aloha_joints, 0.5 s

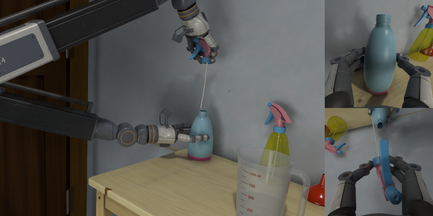R joints 10 114 269 2 -79 -92, 810 -300 333, 57 -7 -82, 14 99 1, 22, tips 0 -18 144, 12 22 146, -12 20 146. L joints -31 76 251 1 14 90, 820 -285 84, 86 -51 0, -51 -86 1, 63, tips 0 44 145, 12 -34 146, -12 -37 146. Torso joints 473. Camera -58 -960 404, 70 68 -21, 70 -71 6
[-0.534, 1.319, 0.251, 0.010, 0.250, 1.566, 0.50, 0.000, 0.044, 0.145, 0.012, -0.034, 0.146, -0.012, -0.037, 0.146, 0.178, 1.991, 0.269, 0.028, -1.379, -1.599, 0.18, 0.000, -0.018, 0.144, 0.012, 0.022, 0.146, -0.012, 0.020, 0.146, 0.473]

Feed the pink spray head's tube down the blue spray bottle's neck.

[-0.534, 1.319, 0.250, 0.009, 0.250, 1.567, 0.38, 0.000, 0.015, 0.139, 0.012, -0.011, 0.140, -0.012, -0.015, 0.141, 0.151, 1.978, 0.269, 0.014, -1.352, -1.573, 0.06, 0.000, 0.005, 0.134, 0.012, -0.002, 0.137, -0.012, 0.001, 0.138, 0.473]
